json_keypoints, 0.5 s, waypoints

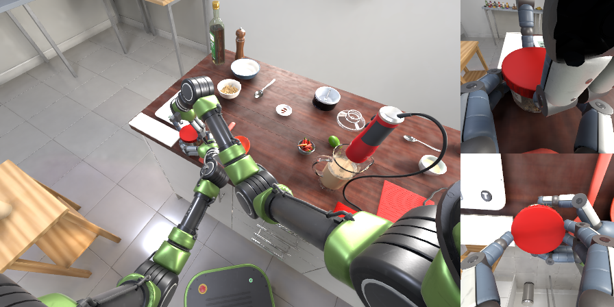R 646 69 64, 0 0 -100, -52 -85 0, 75, tips 0 -45 145, 12 47 147, -12 47 146. L 645 65 24, 76 59 -29, 61 -79 -1, 68, tips 0 42 145, 12 -43 147, -12 -43 147. Base. Head -9 56. Camera 105 -10 696, 55 -8 -83, -15 -99 0
{"right": {"points": [645.8, 69.9, 184.0, 670.4, 109.8, 63.8, 620.7, 29.0, 64.3], "thumb": [0.0, -45.3, 145.0], "index": [11.5, 46.8, 146.6], "middle": [-11.5, 46.6, 146.4]}, "left": {"points": [554.0, -5.1, 58.4, 671.7, 30.3, 23.5, 618.1, 100.0, 24.1], "thumb": [0.0, 41.8, 144.7], "index": [11.5, -43.0, 146.5], "middle": [-11.5, -43.4, 146.6]}, "base": [0.0, 0.0, 0.000], "head": [-0.149, 0.979]}

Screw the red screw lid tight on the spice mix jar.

{"right": {"points": [646.5, 69.1, 184.1, 672.7, 98.6, 63.9, 618.8, 39.0, 64.3], "thumb": [0.0, -17.5, 140.2], "index": [11.5, 22.0, 143.6], "middle": [-11.5, 22.8, 143.5]}, "left": {"points": [560.6, -12.5, 58.8, 669.7, 38.5, 23.8, 620.3, 92.3, 24.3], "thumb": [0.0, 14.6, 138.9], "index": [11.5, -19.2, 143.2], "middle": [-11.5, -20.5, 143.6]}, "base": [-0.1, -0.1, 0.000]}
